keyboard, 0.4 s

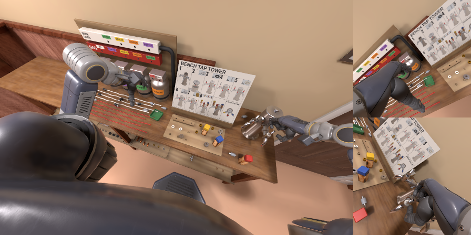R 456 507 236, 0 100 1, -22 -1 98, 17, tips 17 24 107, 17 69 107, 6 43 74, -10 40 66, -21 39 59. L -161 376 358, 0 100 0, -33 0 -94, 96, tips 15 12 123, 21 -106 124, 4 -106 125, -13 -107 122, -28 -104 102. Base. Camera 1507, 0 85 53, 100 0 0

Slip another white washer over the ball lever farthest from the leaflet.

R> a88 f2 s10 e9 x1
